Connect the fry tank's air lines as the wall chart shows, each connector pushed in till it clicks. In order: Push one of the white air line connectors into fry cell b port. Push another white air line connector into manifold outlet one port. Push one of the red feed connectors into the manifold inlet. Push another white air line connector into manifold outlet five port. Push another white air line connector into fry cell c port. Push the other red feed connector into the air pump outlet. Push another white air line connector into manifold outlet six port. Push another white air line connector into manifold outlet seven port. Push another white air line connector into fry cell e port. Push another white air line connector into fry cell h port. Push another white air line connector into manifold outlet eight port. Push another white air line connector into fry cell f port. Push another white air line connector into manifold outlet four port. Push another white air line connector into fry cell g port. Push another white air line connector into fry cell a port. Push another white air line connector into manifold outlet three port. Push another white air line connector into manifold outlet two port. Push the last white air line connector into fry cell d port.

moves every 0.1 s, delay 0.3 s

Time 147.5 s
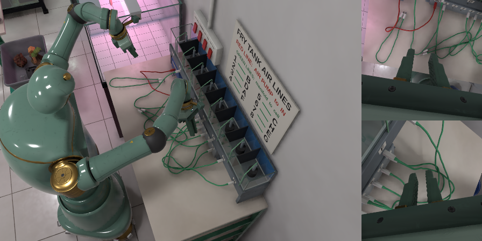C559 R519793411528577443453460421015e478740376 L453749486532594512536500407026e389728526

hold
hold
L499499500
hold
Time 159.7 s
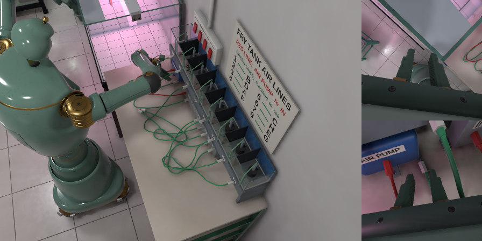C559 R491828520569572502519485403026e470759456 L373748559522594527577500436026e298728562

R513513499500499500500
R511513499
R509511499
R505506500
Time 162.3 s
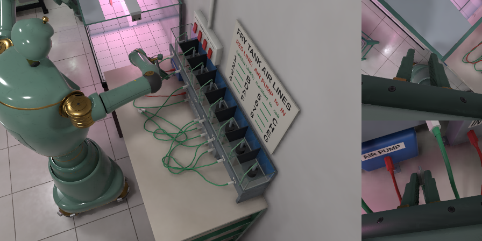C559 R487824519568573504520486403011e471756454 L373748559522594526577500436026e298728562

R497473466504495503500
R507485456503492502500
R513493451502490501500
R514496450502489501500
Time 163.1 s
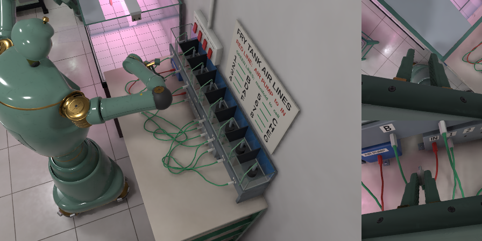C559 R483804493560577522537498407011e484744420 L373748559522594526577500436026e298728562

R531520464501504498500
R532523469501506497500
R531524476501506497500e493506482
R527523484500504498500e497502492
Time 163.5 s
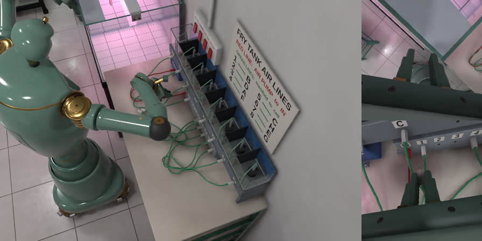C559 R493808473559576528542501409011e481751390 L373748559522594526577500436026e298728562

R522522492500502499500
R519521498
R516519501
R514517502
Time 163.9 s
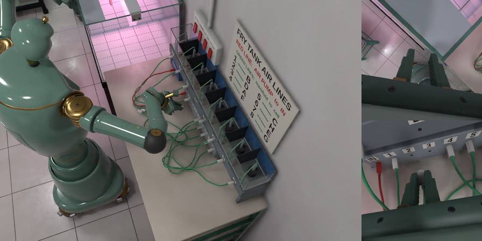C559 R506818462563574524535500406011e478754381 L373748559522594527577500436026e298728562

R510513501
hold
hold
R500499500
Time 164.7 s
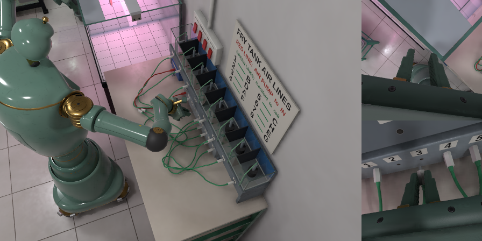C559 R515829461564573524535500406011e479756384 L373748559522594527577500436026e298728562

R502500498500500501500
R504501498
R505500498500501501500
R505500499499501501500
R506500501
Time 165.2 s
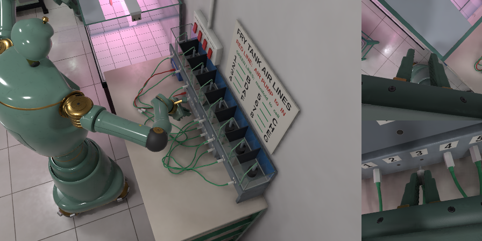C559 R516829461563574524535500406011e479756384 L373748559522594527577500436026e298728562

R506499502
R506499502
R507500502
R509500503
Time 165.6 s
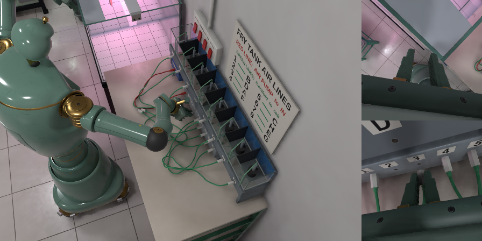C559 R518829461562575523534500406011e480756385 L373748559522594527577500436026e298728562

R510500503
R510500503
hold
R502500500501500499500
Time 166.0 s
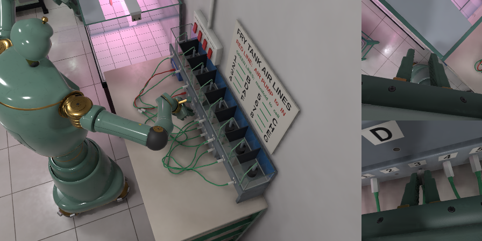C559 R520829462562575522534500406011e480756386 L373748559522594527577500436026e298728562

R499500499
R498499499
R498499499
hold
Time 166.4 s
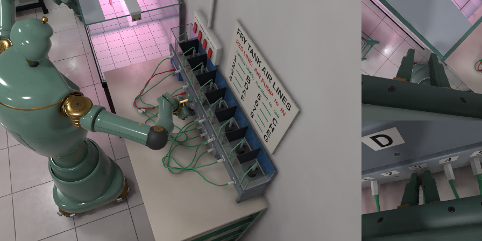C559 R521829462562575523534501406011e480756386 L373748559522594527577500436026e298728562

hold
R498499499500500500515
hold
hold
hold
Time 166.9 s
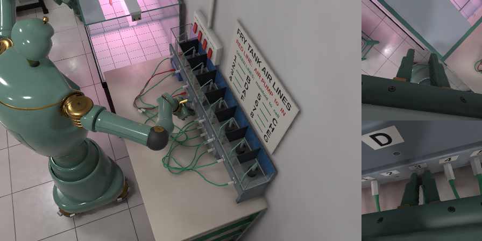C559 R521829462562575523534501406012e480756386 L373748559522594527577500436026e298728562

R499499499
R492491497
R484481495
R478472496499498501500
R473465499499495501500
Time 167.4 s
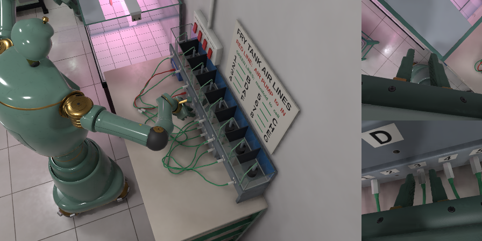C559 R520829462562575523534501406026e480756385 L373748559522594527577500436026e298728562

R468461503499492502500
R465459508498489503500
R460464514497485504500
R455472520497481506500
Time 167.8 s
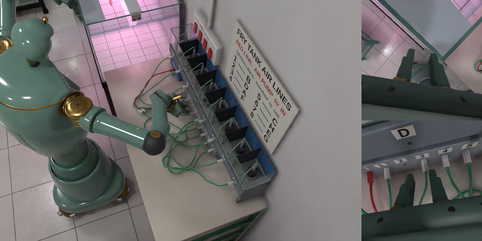C559 R513820461561575524536500407026e477754379 L373748559522594527577500436026e298728562

R451480525496478506500e507488515
R449485527495476506500
R449487528494475506500
R448488528494475505500
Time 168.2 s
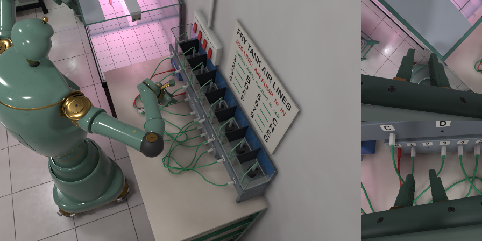C559 R493802467549580534557501418026e476751377 L373748559522594527577500436026e298728562

R448488528494475505500
R449489528493476504500e508480544
R451489526493477503500
R456490523494480503500
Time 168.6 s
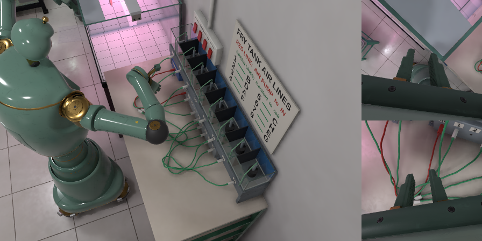C559 R472796479528586542583500444026e481745389 L373748559522594527577500436026e298728562

R467492517496485502500
R480495510498490501500
R490497504499495501500
R497499501
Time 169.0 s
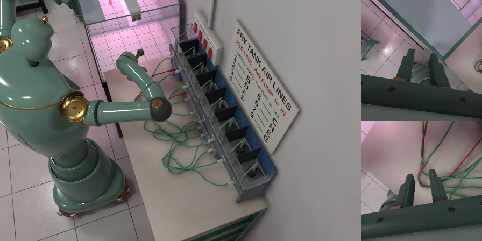C559 R451792491510592539597500474026e483737408 L373748559522594527577500436026e298728562

hold
hold
hold
B497495500
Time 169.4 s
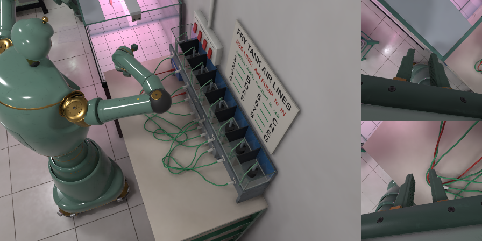C559 R446790494506593537599500483026e483735414 L373748559522594527577500436026e298728562

B493485499
B489476498
B485469497
B482465496
B482463496
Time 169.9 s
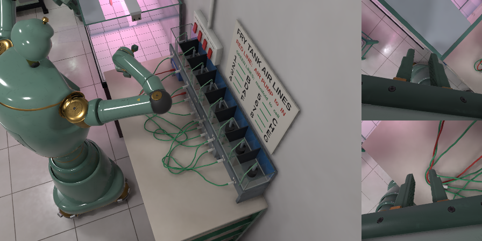C559 R446791493506593537599500483026e484735411 L374749558522594526577500436026e300728559

B483465497
R500500500 B485470498
B489478498
B494488499
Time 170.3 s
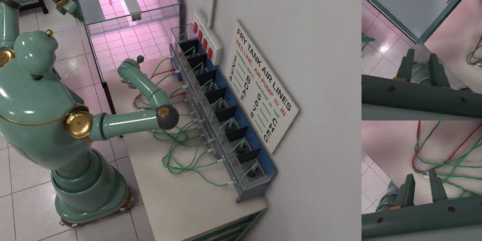C559 R454790474506593537598500482026e491735394 L383748540522594526576500435026e308728545

hold
hold
hold
hold
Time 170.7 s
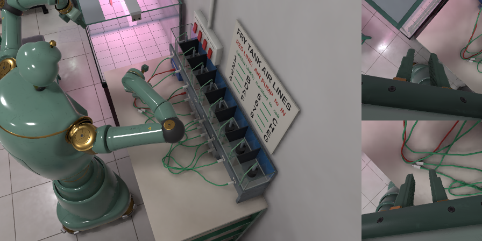C559 R459790463506592537598501481026e495735383 L388748529522594526576501435026e313728535

hold
hold
hold
R498507500501493497500
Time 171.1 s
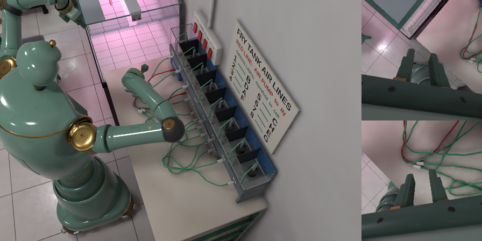C559 R459791464507593537598501481026e495735383 L388748530522594526576500435026e313728535

R497516499502485494497
R496525499504478491500
R495532499506473488500
R494534499507470488500
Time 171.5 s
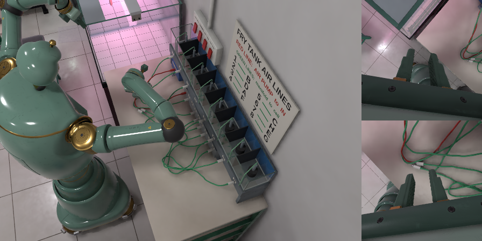C559 R459792464507592538599499486026e495736383 L388748530522594526576500435026e313728535

R493534499509469489500
R494534499510469490500
R494534498511469491497
R494533498512470492500
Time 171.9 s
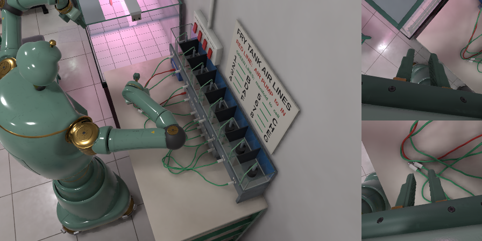C559 R457803464506589545597484519023e496748381 L388748530522594526576500435026e313728535

R495530498512472494500e496513482
R497522498509479496500e497507489
R498513499506487498500
R499506499503494499500
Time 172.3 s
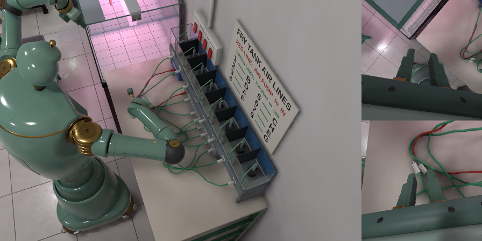C559 R454821464492581558571463561020e495760372 L388748530522594526576500435026e313728535

R500502499501498500500
R500500500
hold
R500501501500500500496
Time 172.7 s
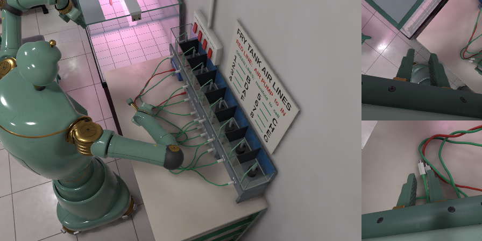C559 R453828463481576563554454571020e494762369 L388748530522594526576500435026e313728535

R499509506501501499500
R497517511502502498500
R496518513502501499500
R497515512
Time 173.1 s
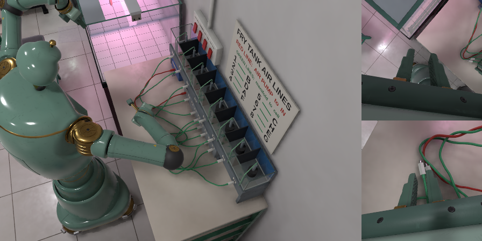C559 R453828463481576563553455571016e494762369 L388748530522594526576500435026e313728535

R498510508
R498506504
hold
R499501501501501500484
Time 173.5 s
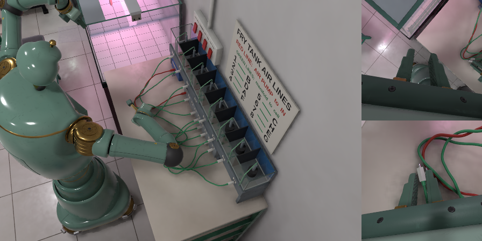C559 R452836469483574564554452570016e494768375 L388748530522594526576500435026e313728535

hold
R500500500500500500500
R500500500
hold
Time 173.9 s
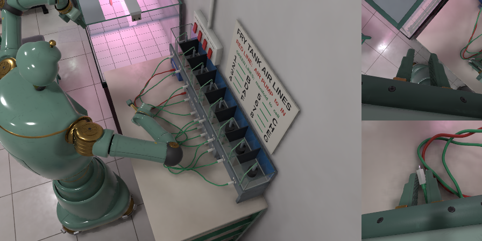C559 R452837470483574565554452569011e494770376 L388748530522594526576500435026e313728535

hold
R495499496
R491498492
R491499491
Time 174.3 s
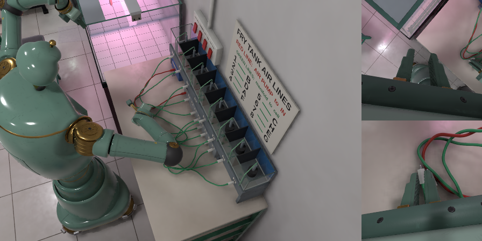C559 R452837470483574565554452569011e494770376 L388748530522594526576500435026e313728535

R492500492500500500514
R495500495500500500510
R497500497498500501500
R498501500492501504500
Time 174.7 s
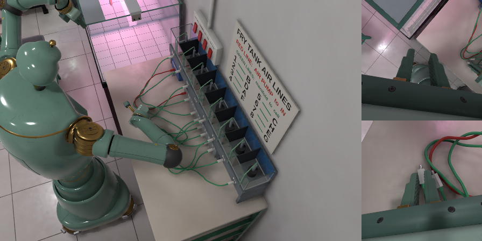C559 R448837467483574565554452569011e493771374 L388748530522594526576500435026e313728535

R499502502486502508500
R499503502483502511500
R500503502482502511500
R500502502483502510500
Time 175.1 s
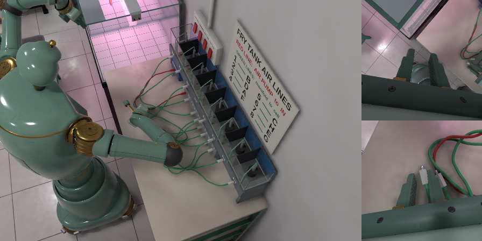C559 R447837466481578559557459572021e494770376 L388748530522594526576500435026e313728535

R500502502485502509500
R499501501489502507500e499490519
R499500501493501505479
hold
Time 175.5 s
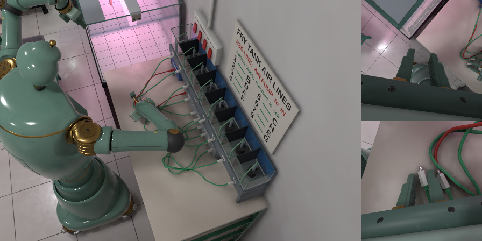C559 R448838467469587539564489576021e495763387 L388748530522594526576500435026e313728535

R500499500499500501500
hold
hold
hold
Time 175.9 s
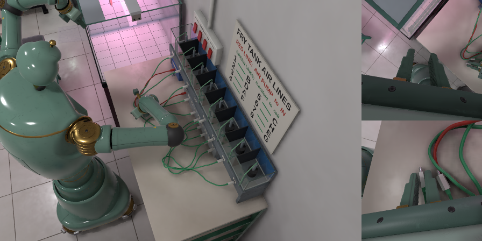C559 R448839468464588532565500576012e495760392 L388748530522594526576500435026e313728535

hold
hold
R500500498
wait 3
R499487500
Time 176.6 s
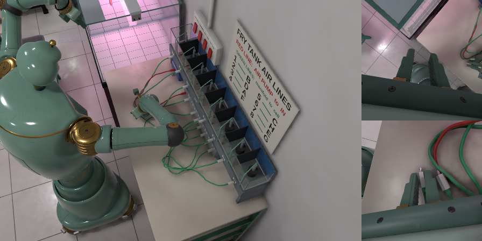C559 R448838468464588531565500576012e495760392 L388748530522594526576500435026e313728535

R500473500
R501466500
R501463499499501500500
R506461500499507500500
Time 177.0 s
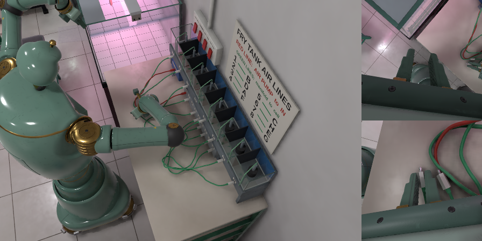C559 R447836467463588532565500576012e495759391 L388748530522594526576500435026e313728535

R514464502500515500500
R521475502501523500500
R527487502501529501500
R529494502501532501500
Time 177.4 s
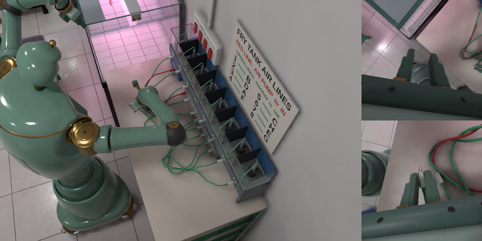C559 R449820467465588533569500572012e496750387 L388748530522594526576500435026e313728535

R529497502501532500500
R530498502501532500500e499497493
R530499501501533500500e500496495
R530499501501533500500
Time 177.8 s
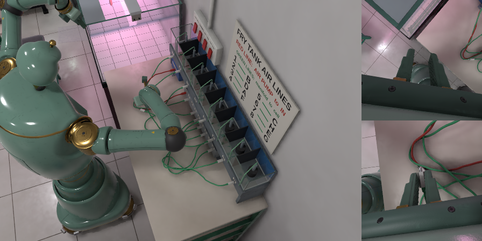C559 R460813468481587546593500538012e496746379 L388748530522594526576500435026e313728535

R529498501501533500500
R529498501501532499500
R529498500501532499500
R529498500501533499500
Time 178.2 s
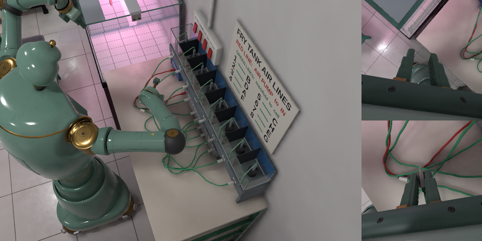C559 R473812469506586551599500489012e496745377 L388748530522594526576500435026e313728535

R529499500500533499500e500493519
R529499500500533499500e499492522
R529501500500532499500e498493523
R528509501500527499500
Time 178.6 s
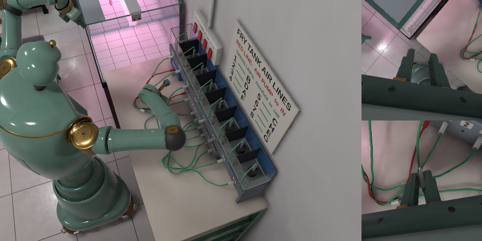C559 R487811469531584544582500443012e496745381 L388748530522594526576500435026e313728535

R527516503500521499500
R521521504500512500500
R514522505
R511522504
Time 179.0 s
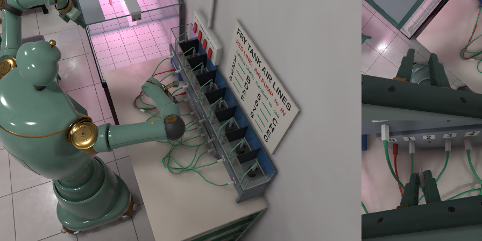C559 R500813469548584526547500412012e495743391 L388748530522594526576500435026e313728535

R511522504
R510521504
R508518503
R504510502
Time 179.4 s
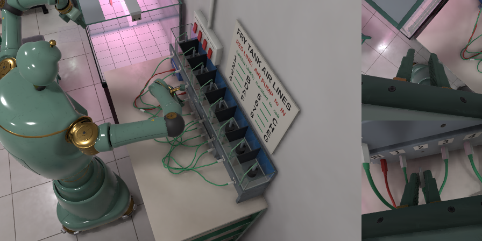C559 R508822471551583520537500407012e495748396 L388748530522594526576500435026e313728535

R501502500
hold
hold
R504499499500501500500
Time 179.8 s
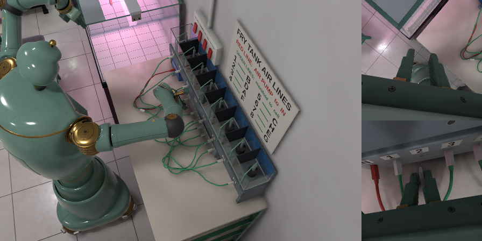C559 R512829472551583520538500407012e495753397 L388748530522594526576500435026e313728535

R508499498
R509499499500502499500
R508499500
R506499502
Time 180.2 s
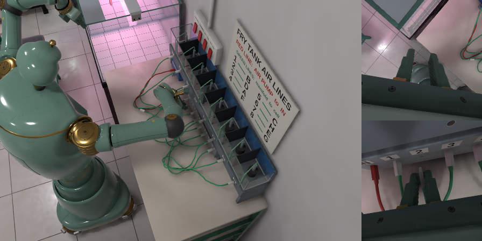C559 R512829472551583520537500407012e495753397 L388748530522594526576500435026e313728535

R506500502
R506500502
R508499502
R509499503
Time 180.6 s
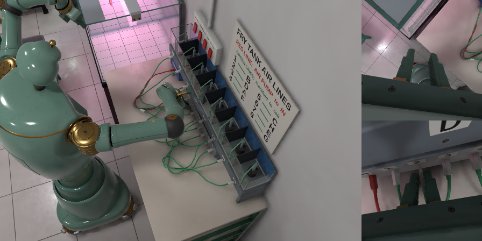C559 R516829472552583519536499407012e495753397 L388748530522594526576500435026e313728535

R510499503e499498505
R510499504
R508499503
R504499501
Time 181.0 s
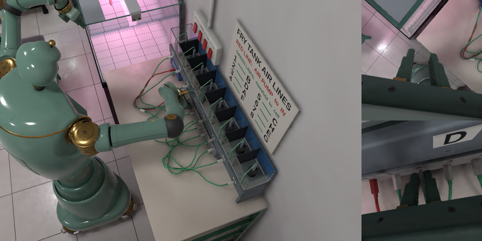C559 R518829473551584519536499407012e495753398 L387748530522594526576500435026e313728535

R500499499
R499499499
hold
hold
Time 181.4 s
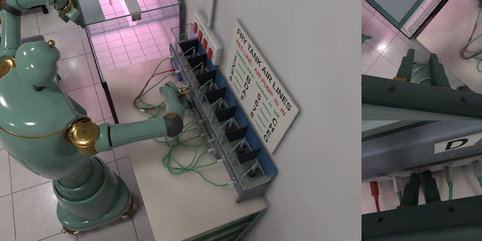C559 R519829473551584519535499407012e495752398 L387748530522594526576500435026e313728535

R500499499500500500514
R499499499500500500507
hold
R500499500
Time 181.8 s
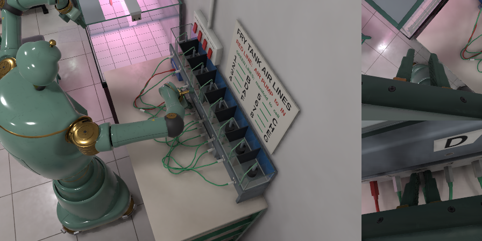C559 R519829473552583519536499407012e495752398 L388748530522594526576500435026e313728535

R500499500
R498500499
hold
hold
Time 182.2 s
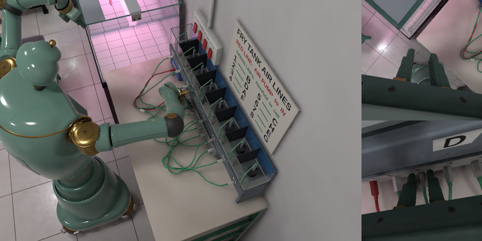C559 R518829473552583519536499407019e495752398 L388748530522594526576500435026e313728535

R499499500
R499499500500500500481
hold
hold
hold
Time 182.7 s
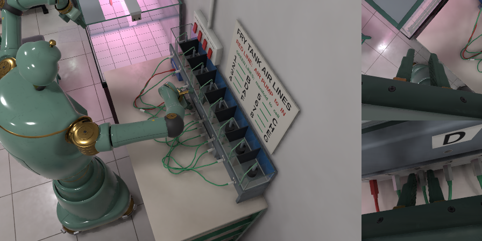C559 R518829473552583519536499407019e495752398 L388748530522594526576500435026e313728535

R501500500
R504500501
R506500502
R508500503
R505500502
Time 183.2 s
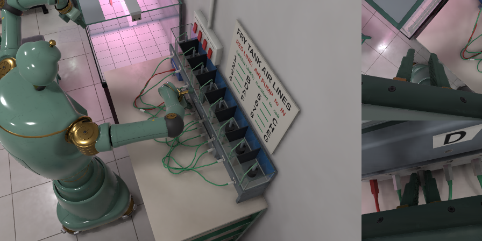C559 R518829473552583519536499407012e495752398 L388748530522594526576500435026e313728535

R501500500
R498499499
hold
hold
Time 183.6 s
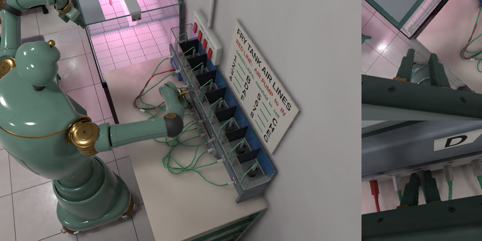C559 R518829473552584519536499407012e495752398 L387748530522594526576500435026e313728535

hold
hold
R498499499500500500514
hold
